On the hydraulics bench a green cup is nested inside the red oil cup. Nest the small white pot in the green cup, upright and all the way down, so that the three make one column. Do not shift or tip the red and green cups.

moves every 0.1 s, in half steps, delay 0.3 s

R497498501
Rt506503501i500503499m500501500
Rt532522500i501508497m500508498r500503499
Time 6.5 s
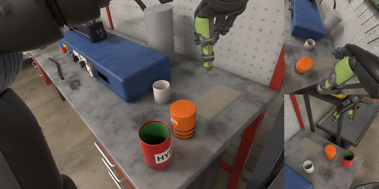C538 R526548340500600500513500599084t516498613i525600610m507602614r489602610l471598591e456514285

Rt551547488i502520488m499521491r498513494l497504498
R502500501t546568470i503526481m499527486r496521487l494508495
Rt515575458i503524481m498525484r494526481l490513489
Rt490556465i502515486m499515489r495519484l490513487
Rt482531481m499508493r497511490l493508491
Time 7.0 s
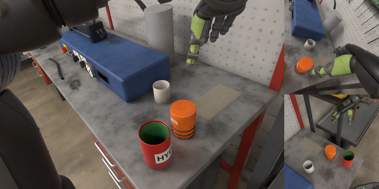C538 R525548340500600500513500599073t557525610i526612604m506616610r488608607l469599590e456514284

Rt488512494m500507493r498504495
Rt492505499i500501498r499503496
R493502507t495503499r500500499l500500499
R486510520497500501500r500503496e491506520
R478518536496500502500r500504495l500500499e489508531
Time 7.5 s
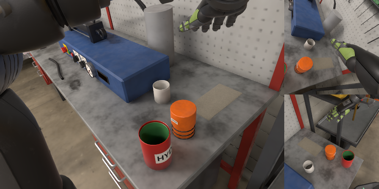C538 R526548340500600500513500599027t558592570i529631588m505638594r482629591l459611579e456514285

R469528552493498503500l499503497
R462536566492498504500
R456546579488498507500t500500499
R452550584484498509500
R451554585480496508500t499500500r500499500l500500499
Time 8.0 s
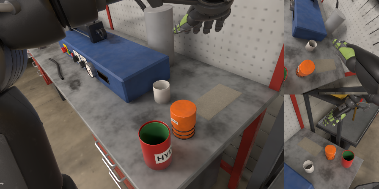C538 R521553348498600496512504599026t554594569i529631587m505640591r482630591l459611580e455515289

R454558585478496511500
R456562586477496513500r499503496e525546570
R459566581474496514500l500500499
R463572576471494514500l500500499
R467580570473494515500r500503496
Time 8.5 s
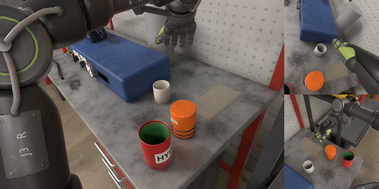C538 R510566369490597480508521597026t554594569i529631587m505640591r482628593l459611579e456521302

R474586562473496515500r500499500l500503496
R480586547478496511500
R486580531484498509500r500503496
R489566517491498506500
R493552507
